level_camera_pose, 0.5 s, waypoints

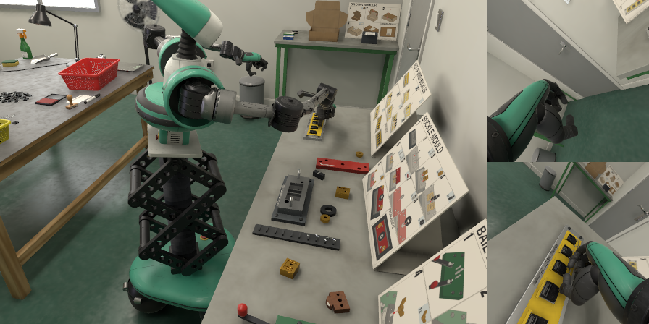R 332 721 1528, 1 100 2, 25 -2 97, 4, tips 18 33 105, 18 61 106, 7 43 74, -10 40 66, -21 39 59. L 75 601 1878, 31 90 32, -89 39 -25, 14, tips 17 -27 106, 17 -67 108, 6 -44 74, -10 -40 66, -21 -39 60. Base. Camera 731, 0 51 86, 100 1 0
R583680632501600502525498597004t500500500i500500500m500500500r500500500l500500500 L519650720531590532411539475014t500500500i500500500m500500500r500500500l500500500 B500500500

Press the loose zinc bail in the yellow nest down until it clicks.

R583685632500600501525499597007t500499502i499503505r500500499 L519651720531590532411539475014i500499500m500500499
